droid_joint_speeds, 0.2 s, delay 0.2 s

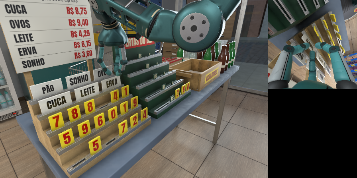R joints -8 21 96 -39 -97 -118, 524 -7 199, 6 -1 -100, -44 90 -3, 21, tips 0 -19 152, 16 9 153, -16 9 153. Torso joints 835. Camera 113 376 354, 60 -71 -38, -77 -63 -3

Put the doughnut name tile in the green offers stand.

[-0.30, 0.47, -0.63, -0.08, -0.05, 0.32, 0.86, 0.000, 0.000, 0.000, 0.000, 0.000, 0.000, 0.000, 0.000, 0.000, 0.000]
